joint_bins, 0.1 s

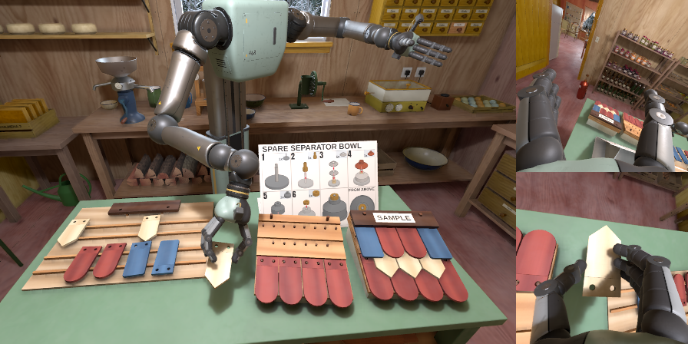R joints 2 37 -7 98 2 -84 130, 533 -532 135, 26 -57 -78, -57 -75 35, 40, tips 0 -33 145, 23 25 145, 0 25 146, -23 35 147. L joints 51 86 -54 123 -2 -5 -166, 626 264 542, 84 -54 -7, -50 -81 30, 126, tips 0 76 145, 23 -74 147, 0 -74 147, -23 -74 147. Torso joints 898. Base. Camera 902 -771 654, -60 59 -54, 70 72 0

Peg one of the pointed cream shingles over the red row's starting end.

139 130 107 125 137 126 139 52 128 128 128 128 128 128 128 129 129 128 128 128 128 128 128 128 128 128 128 255 128 128 128 128 128 128 128 128 128 128 128 128 128 128 128 128
